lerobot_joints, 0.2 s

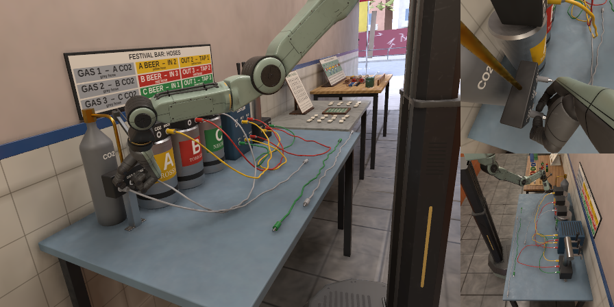R joints -37 44 44 -21 -79 163, 718 361 952, 60 34 -73, -25 -78 -57, 3, tips 20 41 128, 24 71 132, 8 55 75, -14 52 67. Torso joints 788. Base. Camera 131 1064 1309, 32 -90 -31, -95 -31 -9
{"j1.pos": -37.0, "j2.pos": 43.6, "j3.pos": 43.8, "j4.pos": -21.1, "j5.pos": -79.3, "j6.pos": 163.5, "grip.pos": 3, "thumb_x.pos": 20.0, "thumb_y.pos": 40.7, "thumb_z.pos": 128.3, "index_x.pos": 24.1, "index_y.pos": 71.2, "index_z.pos": 132.2, "middle_x.pos": 8.2, "middle_y.pos": 54.6, "middle_z.pos": 75.1, "ring_x.pos": -13.7, "ring_y.pos": 51.7, "ring_z.pos": 66.9, "t1.pos": 788.1, "forward.pos": 0.0, "left.pos": 0.0, "turn_left.pos": 0.0}

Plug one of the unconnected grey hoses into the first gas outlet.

{"j1.pos": -37.3, "j2.pos": 41.2, "j3.pos": 49.6, "j4.pos": -21.0, "j5.pos": -82.6, "j6.pos": 162.5, "grip.pos": 6, "thumb_x.pos": 20.0, "thumb_y.pos": 36.7, "thumb_z.pos": 128.3, "index_x.pos": 23.6, "index_y.pos": 75.4, "index_z.pos": 131.4, "middle_x.pos": 8.2, "middle_y.pos": 54.1, "middle_z.pos": 77.2, "ring_x.pos": -13.7, "ring_y.pos": 51.1, "ring_z.pos": 68.9, "t1.pos": 788.1, "forward.pos": 0.0, "left.pos": 0.0, "turn_left.pos": 0.0}
